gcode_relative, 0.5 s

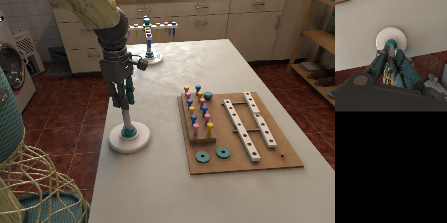R 538 -2 159, 0 1 -100, -49 -87 -1, 19. Base. Camera 624 -602 573, 6 78 -62, 99 -10 -2

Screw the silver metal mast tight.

G91 G1 X0.1 Y-1.1 Z-0.2 A0.5 B0.1 C-36.0 S32.8
